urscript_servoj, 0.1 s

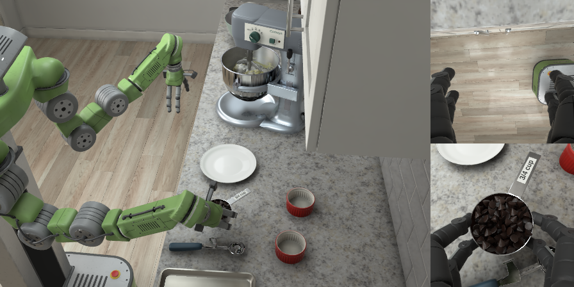R joints 5 28 66 26 88 -134 78, 655 -89 76, 19 59 -78, 95 -31 0, 72, tips 19 -44 146, 18 44 146, -18 35 146, -18 -37 146. L joints 47 14 90 16 107 164 144, 417 550 32, 3 1 -100, -9 -100 -2, 126, tips 18 74 147, 18 -74 147, -18 -74 147, -18 74 147. Torso joints 577. Camera 793 -962 1136, -11 74 -66, 99 12 -3
servoj([0.0787, 0.4880, 1.1561, 0.4516, 1.5413, -2.3319, 1.3684]) # right
rq_move(109) # right
set_thumb([0.019, -0.044, 0.146]) # right
set_index([0.018, 0.044, 0.146]) # right
set_middle([-0.018, 0.035, 0.146]) # right
set_ring([-0.018, -0.037, 0.146]) # right
servoj([0.8176, 0.2395, 1.5688, 0.2830, 1.8643, 2.8559, 2.5208]) # left
rq_move(0) # left
set_thumb([0.018, 0.074, 0.147]) # left
set_index([0.018, -0.074, 0.147]) # left
set_middle([-0.018, -0.074, 0.147]) # left
set_ring([-0.018, 0.074, 0.147]) # left
set_torso([0.577])

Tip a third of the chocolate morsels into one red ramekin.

servoj([0.0886, 0.5356, 1.1195, 0.4701, 1.4302, -2.2406, 1.4178]) # right
rq_move(139) # right
set_thumb([0.019, -0.005, 0.135]) # right
set_index([0.018, -0.010, 0.127]) # right
set_middle([-0.018, -0.015, 0.123]) # right
set_ring([-0.018, 0.015, 0.123]) # right
